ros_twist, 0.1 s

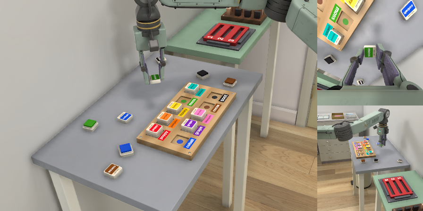R 739 -254 71, 0 0 -100, 95 31 0, 32. Camera 540 672 624, 17 -80 -57, -99 -15 -8

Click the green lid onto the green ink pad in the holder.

twist: {linear: {x: 0.171, y: 0.175, z: 0.004}, angular: {x: 0.03, y: 0.02, z: -0.58}}
gripper: {position: 0.023}
